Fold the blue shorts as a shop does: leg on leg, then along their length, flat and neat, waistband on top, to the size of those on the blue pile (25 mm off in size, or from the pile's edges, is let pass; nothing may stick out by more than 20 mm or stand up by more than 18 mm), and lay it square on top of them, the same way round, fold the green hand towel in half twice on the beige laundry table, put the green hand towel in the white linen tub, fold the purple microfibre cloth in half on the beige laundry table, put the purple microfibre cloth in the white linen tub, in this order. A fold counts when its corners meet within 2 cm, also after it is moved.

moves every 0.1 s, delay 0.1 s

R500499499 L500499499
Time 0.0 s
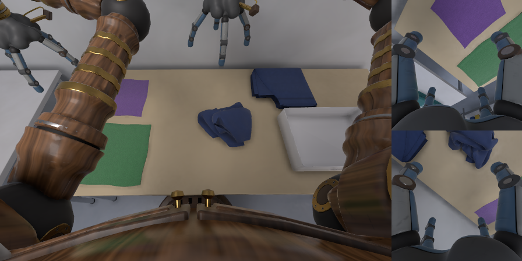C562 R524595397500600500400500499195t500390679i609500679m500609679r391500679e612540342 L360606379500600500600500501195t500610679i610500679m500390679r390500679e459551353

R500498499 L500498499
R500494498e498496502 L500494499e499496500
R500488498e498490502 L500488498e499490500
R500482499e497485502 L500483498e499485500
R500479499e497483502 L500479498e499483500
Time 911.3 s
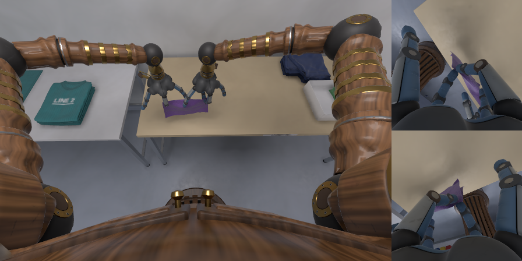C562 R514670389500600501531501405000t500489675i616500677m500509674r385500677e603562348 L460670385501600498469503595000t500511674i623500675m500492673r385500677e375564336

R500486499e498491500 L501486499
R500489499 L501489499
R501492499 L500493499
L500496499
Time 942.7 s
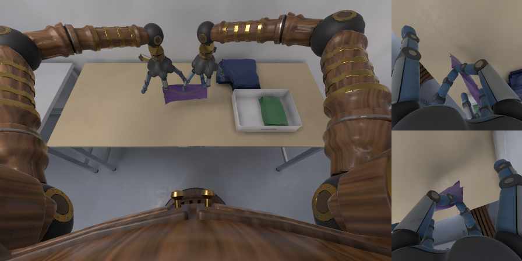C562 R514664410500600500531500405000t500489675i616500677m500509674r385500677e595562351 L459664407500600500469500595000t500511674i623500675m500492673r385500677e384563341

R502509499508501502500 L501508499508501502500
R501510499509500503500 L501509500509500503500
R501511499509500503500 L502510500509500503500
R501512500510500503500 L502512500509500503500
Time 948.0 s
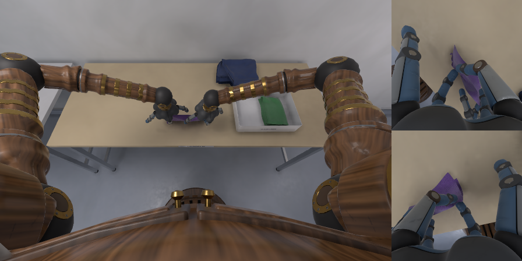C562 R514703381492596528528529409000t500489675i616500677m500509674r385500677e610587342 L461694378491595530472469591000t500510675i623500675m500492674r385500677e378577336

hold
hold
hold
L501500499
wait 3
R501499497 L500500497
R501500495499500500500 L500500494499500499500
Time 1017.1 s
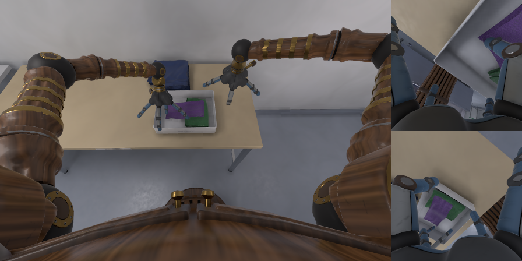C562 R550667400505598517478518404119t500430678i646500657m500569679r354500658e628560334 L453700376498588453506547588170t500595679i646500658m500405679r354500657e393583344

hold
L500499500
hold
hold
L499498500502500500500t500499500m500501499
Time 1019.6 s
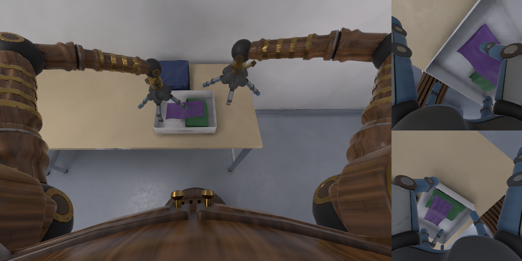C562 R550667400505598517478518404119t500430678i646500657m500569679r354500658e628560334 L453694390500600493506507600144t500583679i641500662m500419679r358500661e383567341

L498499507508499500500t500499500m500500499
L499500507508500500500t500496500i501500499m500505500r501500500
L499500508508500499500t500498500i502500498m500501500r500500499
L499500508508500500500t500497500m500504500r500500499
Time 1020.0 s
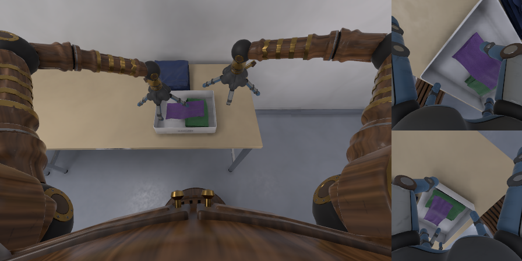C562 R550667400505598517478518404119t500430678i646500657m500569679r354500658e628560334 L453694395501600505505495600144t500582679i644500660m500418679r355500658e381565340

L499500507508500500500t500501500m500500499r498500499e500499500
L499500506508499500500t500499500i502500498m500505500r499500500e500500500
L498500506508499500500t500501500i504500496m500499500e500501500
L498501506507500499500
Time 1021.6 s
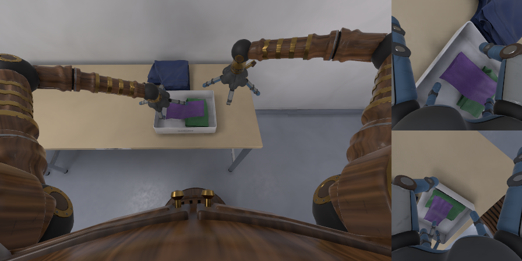C562 R550667400505598517478518404119t500430678i646500657m500569679r354500658e628560334 L451701405503589545503455589142t500581679i643500661m500420679r354500658e374577334

L499505499505499500500e501513498
L500505499504499500500
L501504498504500500500
L500502498
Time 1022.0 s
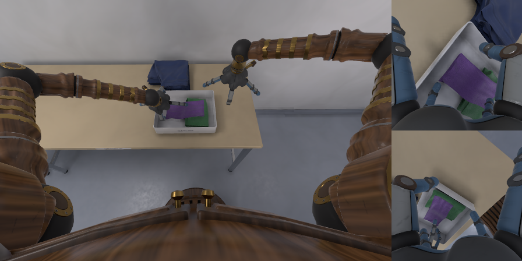C562 R550667400505598517478518404119t500430678i646500657m500569679r354500658e628560334 L451704405503586551502449586142t500581679i643500661m500420679r354500658e373582332

hold
hold
L499501499
L499502499
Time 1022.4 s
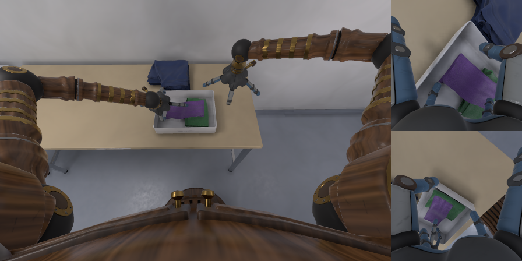C562 R550667400505598517478518404119t500430678i646500657m500569679r354500658e628560334 L451705405503585553502447585142t500581679i643500661m500420679r354500658e372584331

L500502499
L500501499
L500502499
L500502499
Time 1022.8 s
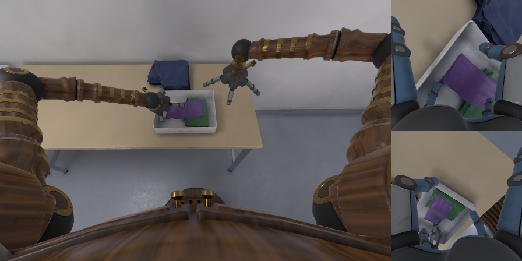C562 R550667400505598517478518404119t500430678i646500657m500569679r354500658e628560334 L451706405503585553502447585142t500581679i643500661m500420679r354500658e372585331

L500502499
L500501499
L500501499
L500501499
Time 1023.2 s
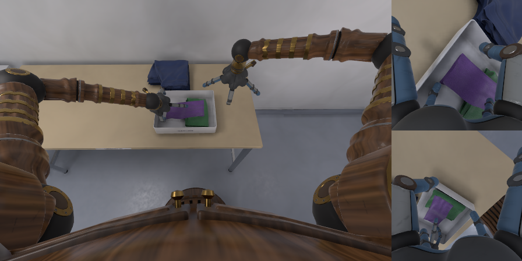C562 R550667400505598517478518404119t500430678i646500657m500569679r354500658e628560334 L451707405503585553502447585142t500581679i643500661m500420679r354500658e373586331

L501502500
L501502501
L501501501
L501500501
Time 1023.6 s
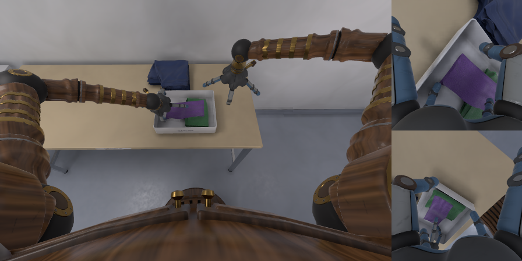C562 R550667400505598517478518404119t500430678i646500657m500569679r354500658e628560334 L451708405503585553502447585142t500581679i643500661m500420679r354500658e373586331

L501500501
L501501501
hold
L500502499
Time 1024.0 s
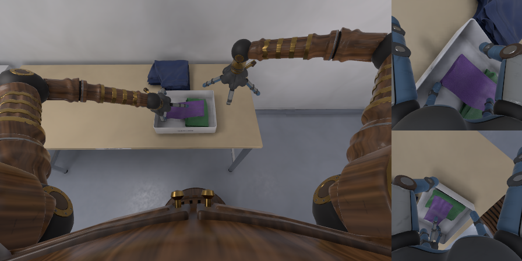C562 R550667400505598517478518404119t500430678i646500657m500569679r354500658e628560334 L452708406503585553502447585141t500581679i643500661m500420679r354500658e374587332

Lm500498500
hold
Lm500496501
hold
Lm499495501
L500501500
L500501501m499494500
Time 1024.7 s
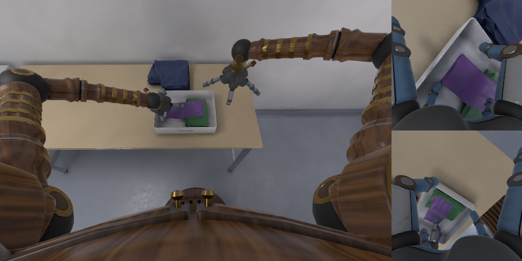C562 R550667400505598517478518404119t500430678i646500657m500569679r354500658e628560334 L452709406503585552502448585140t500581679i643500661m500422679r354500658e374586332

L501501501
L501501501m499493500
hold
L500501501
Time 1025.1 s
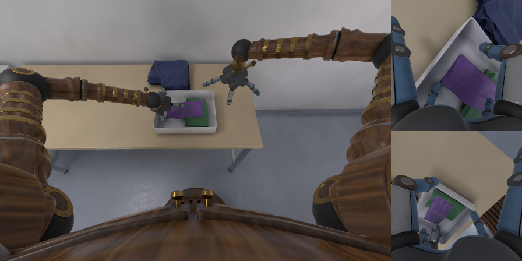C562 R550667400505598517478518404119t500430678i646500657m500569679r354500658e628560334 L452709407503585552503448585141t500581679i643500661m500421679r354500658e375586333

L501501501m499493500
L501501501
L501501501
hold
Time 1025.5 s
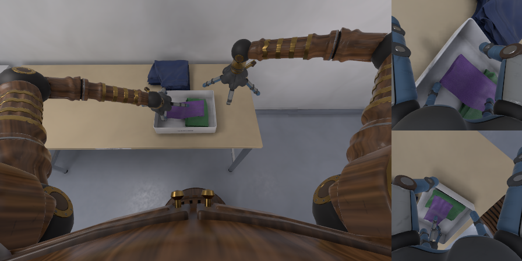C562 R550667400505598517478518404119t500430678i646500657m500569679r354500658e628560334 L452708407503585552503448585142t500581679i643500661m501419679r354500658e375586333

L500501501
Lm498495500
hold
hold
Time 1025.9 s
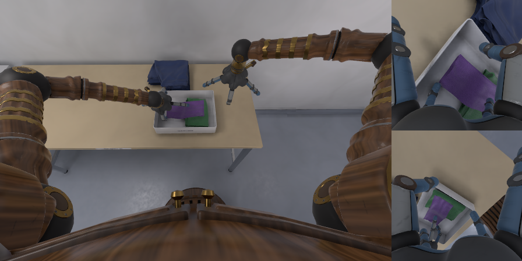C562 R550667400505598517478518404119t500430678i646500657m500569679r354500658e628560334 L453708408503585552503448585143t500581679i643500661m500418679r354500658e376586333

L500501500
hold
L500500499
L500499499m499497500
L500499499m499497500
L499499498m499498500
L499498498
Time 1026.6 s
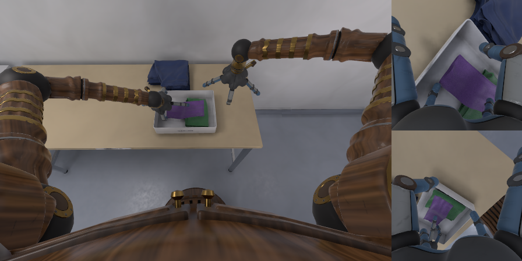C562 R550667400505598517478518404119t500430678i646500657m500569679r354500658e628560334 L453708408503585552502448585144t500581679i643500661m499417679r354500658e376586333

L499498497m500499500
L498497497
L497497496m501502500
L496497495m501503500
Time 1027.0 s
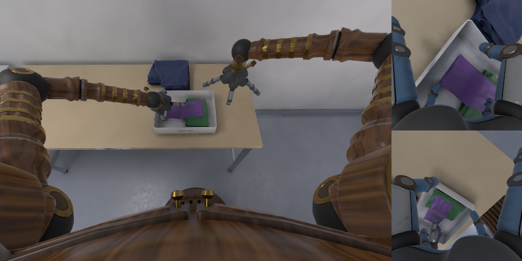C562 R550667400505598517478518404119t500430678i646500657m500569679r354500658e628560334 L452707407503585553502447585145t500581679i643500661m499416679r354500658e375586332

L496496494
L497495495
L498494497
L499493498
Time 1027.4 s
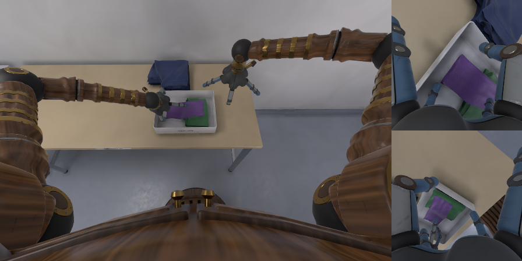C562 R550667400505598517478518404119t500430678i646500657m500569679r354500658e628560334 L451706405503585553502447585143t500581679i643500661m500419679r354500658e373585331

L499493499
L499494499
L499494500
hold
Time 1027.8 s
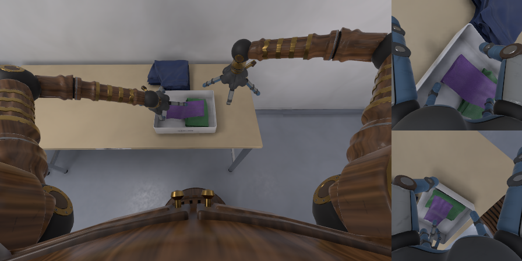C562 R550667400505598517478518404119t500430678i646500657m500569679r354500658e628560334 L450703405503585553502447585143t500581679i643500661m500419679r354500658e372583331

L500498499
hold
hold
R500499498t500498500m500503500 L500496500
R501499497t500497500 L500492500499500500500
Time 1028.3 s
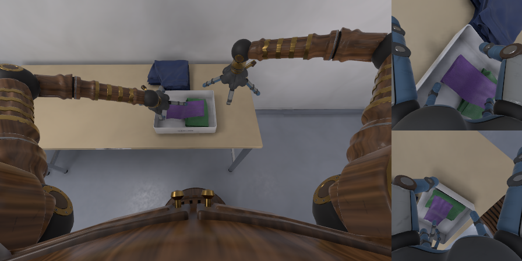C562 R550667400505598517478518404119t500430678i646500657m500569679r354500658e628560334 L450702405503585553502447585143t500581679i643500661m500419679r354500658e371582331

Rt500496500m500504500 L500490500498500500500
R501499497t500498500 L500490501498500500500
R502498496t500496500m500504500 L500489501498500500500
R502498496t500498500 L500487500498500500500
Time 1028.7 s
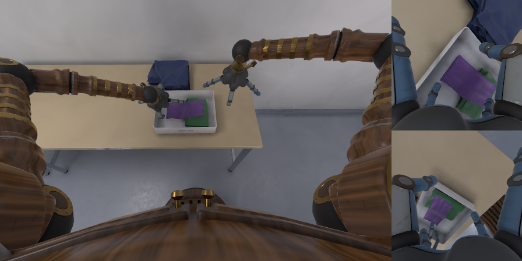C562 R550667399505598517478518404127t500427678i646500657m500573679r354500658e628560333 L450698406502586551502449586143t500581679i643500661m500419679r354500658e372578332

R502498496t500496500m500504500 L500486500498500500500
R502499496t500498500m500502500 L499486500498500500500
R502499496t500496500m500504500 L499486500497500500500
R502499496t500498500m500502500 L498485500497500500500t500501500m500499500
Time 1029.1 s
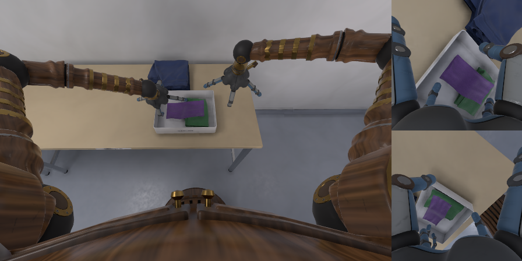C562 R551667398505598517478518404134t500423678i646500657m500577679r354500658e629559332 L450693406502588548502452588143t500581679i643500661m500419679r354500658e372572333

R502498496t500495500m500505500 L498484499497500500500
R502498495t500498500m500502500 L497484498497500500500t500503500m500497500
R502498495t500496500m500505500 L496483497497501500500
R502498495t500499500m500502500 L494483495497500500500
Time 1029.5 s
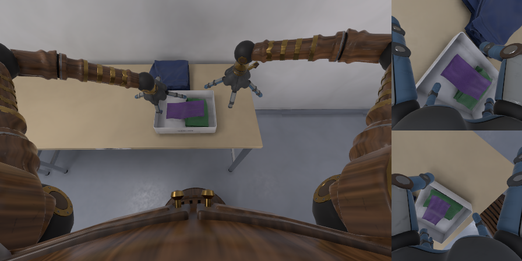C562 R552666396505598517478518404142t500419679i646500657m500581679r354500658e631559331 L449686406503590544502456590146t500583679i643500661m500417679r354500658e371564334

R502498495t500495500m500505500 L492483494497500500500t500503500m500497500
R503499495t500498500m500502500 L490483493497500500500t500502500m500498500
R503499495t500495500m500505500 L490484492496500500500t500504500m500496500
R502498495t500499500m500502500 L490485492496500500500t500501500m500498500
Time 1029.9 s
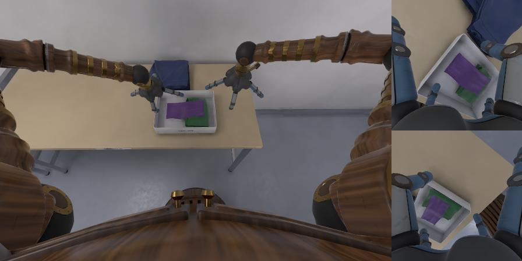C562 R554666394505598517478518404150t500415679i646500657m500585679r354500658e632559330 L445679404502592540503460592152t500586679i643500661m500415679r354500658e369556332

R502498495t500495500m500505500 L491487492497500500500t500504500m500495500
R502498495t500499500m500502500 L490488491497500500500t500502500m500498500e499484497
R502499495t500495500m500505500 L490489491496500500500t500505500m500495500e499484497
R503499495t500499500m500502500 L490489491496500501500t500502500m500498500
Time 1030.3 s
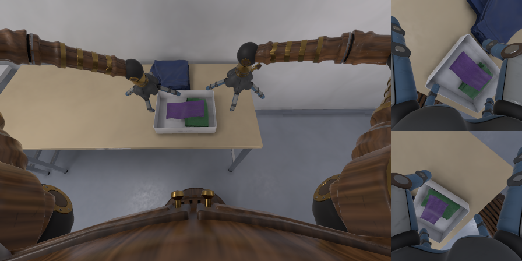C562 R554665393505598517478518404157t500411679i646500657m500589679r354500658e633558329 L441673400502594535503465594159t500589679i643500661m500411679r354500658e367548329

R503499495t500495500m500506500 L490490490497500500500t500504500m500495500
R502498495t500498500m500502500 L490491489497500500500t500501500m500498500
R502498495t500495500m500505500 L490491489497500500500t500505500m500495500
R502498495t500498500m500502500 L490491489497500500500t500502500m500498500
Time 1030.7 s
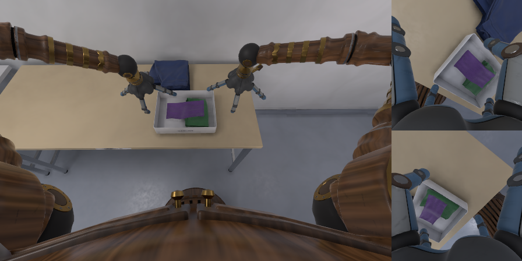C562 R555665391505598517478518404166t500407679i646500657m500593679r354500658e635558328 L436670396502595531503469595167t500593679i643500661m500407679r354500658e365542326

R502499495t500495500m500505500 L490493489497500500500t500505500m500495500
R502499496t500498500m500502500 L491494489497500500500t500502500m500498500
R502499496t500495500m500505500 L491494489497500500500t500505500m500495500
R502498496t500498500m500502499 L491494489497500500500t500502500m500498500
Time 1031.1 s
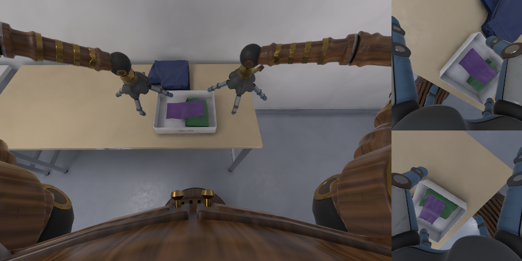C562 R556665390505598517478518404175t500402679i646500657m500597679r354500658e636558327 L432667392502596526503474596176t500598679i643500661m500402679r354500658e362538323

R502498496t500496500m500505499 L491495490t500504500m500495500
R502499496t500499500m500502500 L492496490498500500500t500502500m500498500
R502499496t500496500m500505500 L493497490498500500500t500504500m500496500
R502499497t500499500m500501500 L493498491498500501500t500502500m500498500
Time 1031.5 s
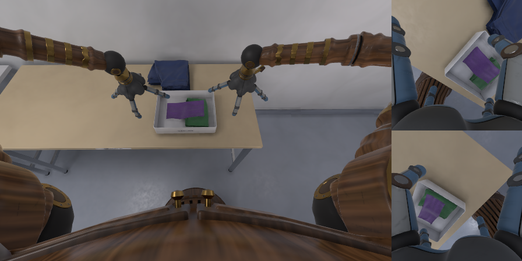C562 R557665388505598517478518404184t500398679i646500657m500602679r354500658e637557326 L428665388502597523503477597186t500603679i643500661m500397679r354500658e359535319

R501499497t500495500m500504500 L494498492498500501500t500504500m500496500
Re498498501 L495498494498500500500e496504497
R501499498m500503500 L497499496e496507498
Le498506500
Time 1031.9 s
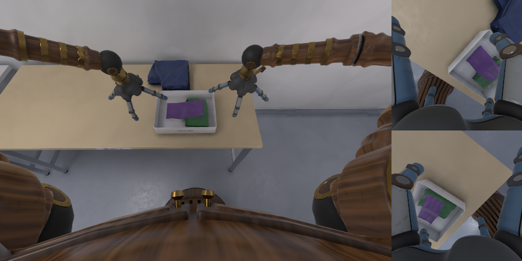C562 R558665388505598517478518404194t500393679i646500657m500607679r354500658e637557326 L425664385502598521503479598195t500607679i643500661m500393679r354500658e357534317

L500499499
hold
hold
hold
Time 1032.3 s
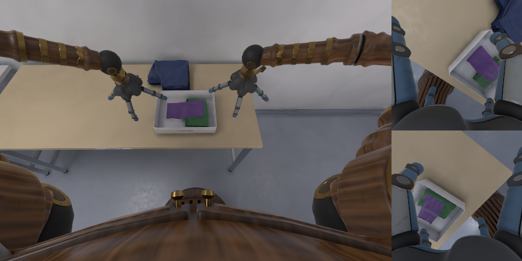C562 R558664387505598517478518404195t500392679i646500657m500607679r354500658e637556325 L425664385502598520503480598195t500607679i643500661m500393679r354500658e357535316

hold
hold
hold
hold
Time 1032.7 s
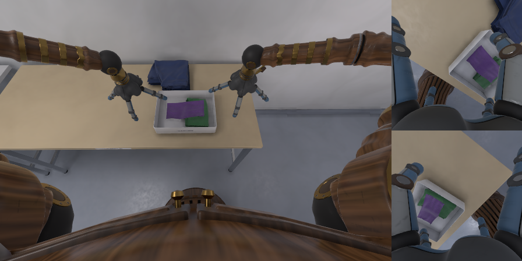C562 R558664387505598517478518404195t500392679i646500657m500607679r354500658e637556326 L425664385502598520503479598195t500607679i643500661m500393679r354500658e357535317

hold
hold
hold
hold
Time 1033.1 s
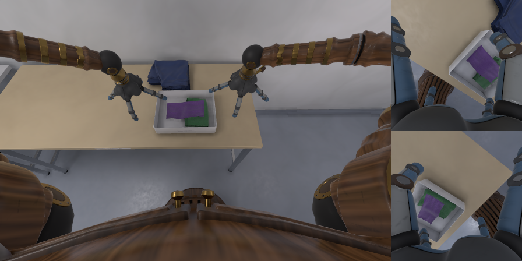C562 R558664387505598517478518404195t500392679i646500657m500607679r354500658e637556326 L425664385502598520503479598195t500607679i643500661m500393679r354500658e357535316

done
